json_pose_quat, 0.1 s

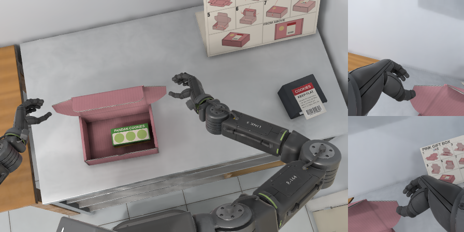R 529 -195 207, 38 73 -57, 88 -47 -2, 33, tips 12 16 105, 17 62 105, 4 62 105, -10 63 102, -23 64 92. L 550 206 210, 33 -75 -57, -92 -40 0, 33, tips 12 -16 105, 17 -62 106, 3 -62 105, -11 -62 102, -23 -64 92. Base. Camera 83 -88 1402, 28 -7 -96, -23 -97 0
{"right": {"position": [0.529, -0.195, 0.207], "rotation": [0.243, -0.763, -0.451, -0.393], "gripper": 0.033, "thumb": [0.012, 0.016, 0.105], "index": [0.017, 0.062, 0.105], "middle": [0.004, 0.062, 0.105], "ring": [-0.010, 0.063, 0.102], "little": [-0.023, 0.064, 0.092]}, "left": {"position": [0.550, 0.206, 0.210], "rotation": [0.253, 0.742, -0.486, 0.386], "gripper": 0.033, "thumb": [0.012, -0.016, 0.105], "index": [0.017, -0.062, 0.106], "middle": [0.003, -0.062, 0.105], "ring": [-0.011, -0.062, 0.102], "little": [-0.023, -0.064, 0.092]}, "base": [0.000, 0.000, 0.000]}

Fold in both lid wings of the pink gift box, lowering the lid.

{"right": {"position": [0.538, -0.163, 0.200], "rotation": [0.248, -0.759, -0.460, -0.389], "gripper": 0.024, "thumb": [0.012, 0.022, 0.105], "index": [0.017, 0.058, 0.105], "middle": [0.004, 0.057, 0.105], "ring": [-0.010, 0.058, 0.102], "little": [-0.023, 0.059, 0.092]}, "left": {"position": [0.555, 0.174, 0.203], "rotation": [0.256, 0.738, -0.495, 0.382], "gripper": 0.022, "thumb": [0.012, -0.023, 0.105], "index": [0.017, -0.056, 0.106], "middle": [0.003, -0.057, 0.105], "ring": [-0.011, -0.057, 0.102], "little": [-0.023, -0.059, 0.092]}}
